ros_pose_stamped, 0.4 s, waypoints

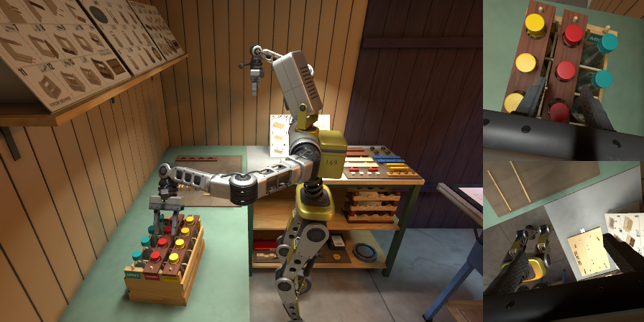R 302 -355 506, 0 0 -100, 0 -100 0, 110. L 529 454 194, -2 52 -85, 100 4 0, 51. Base. Camera 162 1120 826, 13 -88 -45, -99 -15 0
right_pose: {position: {x: 0.3016, y: -0.3553, z: 0.5057}, orientation: {x: 1.000, y: 0.000, z: 0.000, w: 0.001}}
right_gripper: {position: 0.1100}
left_pose: {position: {x: 0.5291, y: 0.4535, z: 0.1937}, orientation: {x: -0.667, y: -0.694, z: -0.189, w: 0.195}}
left_gripper: {position: 0.0508}
base: {forward: 0.0000, left: 0.0000, turn_left: 0.000}

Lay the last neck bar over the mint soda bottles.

right_pose: {position: {x: 0.3014, y: -0.3553, z: 0.5057}, orientation: {x: 1.000, y: 0.000, z: 0.000, w: 0.001}}
left_pose: {position: {x: 0.5095, y: 0.5227, z: 0.2243}, orientation: {x: -0.657, y: -0.704, z: -0.185, w: 0.198}}
left_gripper: {position: 0.0809}
